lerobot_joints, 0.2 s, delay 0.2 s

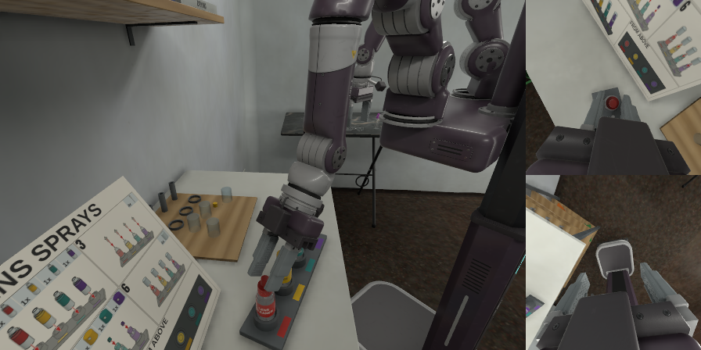R joints -29 21 19 116 0 25 29, 348 -28 1019, 0 0 -100, 0 -100 0, 94. L joints 93 44 15 117 1 -32 0, 31 637 941, -5 58 -81, 100 8 0, 32. Torso joints 803. Base. Camera -230 824 1284, 73 -53 -44, -60 -80 -3
{"right_j1.pos": -28.8, "right_j2.pos": 20.9, "right_j3.pos": 18.9, "right_j4.pos": 115.5, "right_j5.pos": 0.0, "right_j6.pos": 24.7, "right_j7.pos": 28.8, "right_grip.pos": 100, "left_j1.pos": 93.4, "left_j2.pos": 44.1, "left_j3.pos": 14.9, "left_j4.pos": 117.0, "left_j5.pos": 1.4, "left_j6.pos": -31.6, "left_j7.pos": -0.5, "left_grip.pos": 34, "t1.pos": 802.8, "forward.pos": 0.0, "left.pos": 0.0, "turn_left.pos": 0.0}

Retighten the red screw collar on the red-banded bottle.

{"right_j1.pos": -28.9, "right_j2.pos": 20.8, "right_j3.pos": 19.0, "right_j4.pos": 115.6, "right_j5.pos": 0.0, "right_j6.pos": 24.7, "right_j7.pos": 28.9, "right_grip.pos": 100, "left_j1.pos": 81.3, "left_j2.pos": 51.3, "left_j3.pos": 9.5, "left_j4.pos": 111.0, "left_j5.pos": 59.5, "left_j6.pos": -30.9, "left_j7.pos": -11.7, "left_grip.pos": 34, "t1.pos": 802.8, "forward.pos": 0.0, "left.pos": 0.1, "turn_left.pos": 0.0}
